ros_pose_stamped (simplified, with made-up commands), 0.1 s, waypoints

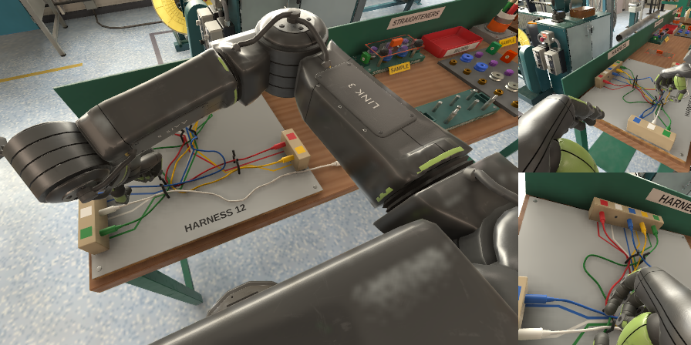R 385 110 98, -1 21 -98, 88 -46 -11, 11, tips 17 29 106, 17 65 108, 7 44 73, -10 41 63, -22 39 56. L 394 457 258, -34 -51 -79, -77 64 -8, 96, tips 15 12 123, 21 -106 124, 4 -106 125, -13 -107 122, -28 -104 102. Base. Head -23 57. Camera 87 -23 487, 51 -22 -84, -39 -92 0
right_pose: {position: {x: 0.3850, y: 0.1095, z: 0.0983}, orientation: {x: -0.852, y: -0.513, z: -0.049, w: 0.093}}
right_gripper: {position: 0.0109}
right_thumb: {thumb_x: 0.0171, thumb_y: 0.0287, thumb_z: 0.1063}
right_index: {index_x: 0.0174, index_y: 0.0653, index_z: 0.1078}
right_middle: {middle_x: 0.0066, middle_y: 0.0438, middle_z: 0.0732}
right_ring: {ring_x: -0.0097, ring_y: 0.0409, ring_z: 0.0631}
right_little: {little_x: -0.0217, little_y: 0.0392, little_z: 0.0564}
left_pose: {position: {x: 0.3944, y: 0.4570, z: 0.2578}, orientation: {x: 0.391, y: -0.863, z: 0.170, w: 0.273}}
left_gripper: {position: 0.0960}
left_thumb: {thumb_x: 0.0150, thumb_y: 0.0120, thumb_z: 0.1231}
left_index: {index_x: 0.0211, index_y: -0.1057, index_z: 0.1242}
left_middle: {middle_x: 0.0040, middle_y: -0.1062, middle_z: 0.1253}
left_ring: {ring_x: -0.0125, ring_y: -0.1069, ring_z: 0.1215}
left_little: {little_x: -0.0281, little_y: -0.1044, little_z: 0.1022}
base: {forward: 0.0000, left: 0.0000, turn_left: 0.000}
head: {pan: -0.398, tilt: 0.989}

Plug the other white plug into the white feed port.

right_pose: {position: {x: 0.3825, y: 0.0797, z: 0.1007}, orientation: {x: -0.897, y: -0.431, z: -0.054, w: 0.083}}
right_gripper: {position: 0.0107}
right_thumb: {thumb_x: 0.0174, thumb_y: 0.0288, thumb_z: 0.1064}
right_index: {index_x: 0.0172, index_y: 0.0649, index_z: 0.1078}
right_middle: {middle_x: 0.0066, middle_y: 0.0439, middle_z: 0.0741}
right_ring: {ring_x: -0.0098, ring_y: 0.0410, ring_z: 0.0640}
right_little: {little_x: -0.0216, little_y: 0.0393, little_z: 0.0574}
left_pose: {position: {x: 0.3952, y: 0.4567, z: 0.2574}, orientation: {x: 0.391, y: -0.862, z: 0.170, w: 0.275}}
base: {forward: 0.0000, left: 0.0001, turn_left: 0.001}
head: {pan: -0.381, tilt: 0.984}
